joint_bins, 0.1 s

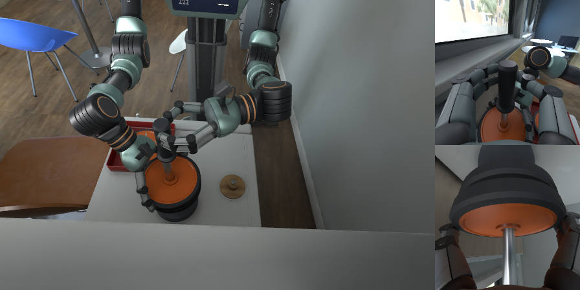R joints 52 -4 53 31 -89 -153, 704 -72 156, 20 56 -80, -94 34 0, 126, tips 0 -85 138, 12 84 139, -12 85 139. L joints 46 -9 69 69 -71 28, 700 -55 359, 34 -94 -7, -94 -34 0, 25, tips 0 21 145, 12 -21 146, -12 -22 146. Torso joints 772. Base. Camera 952 26 677, -57 5 -82, -1 100 7

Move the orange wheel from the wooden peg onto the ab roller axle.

128 128 127 128 128 128 255 128 128 128 128 128 128 128 128 128 128 128 127 128 128 128 21 128 128 128 128 128 128 128 128 128 128 128 128 128
